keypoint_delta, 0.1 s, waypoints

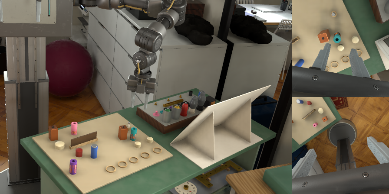R -385 416 1298, 0 100 0, -94 0 -34, 110. L 65 757 1391, 1 100 0, 100 -1 -7, 41. Base. Camera 925, 6 46 89, 99 -12 0

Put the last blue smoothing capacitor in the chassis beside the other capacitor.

R500500500 L429511424498500497499500503 B500500500
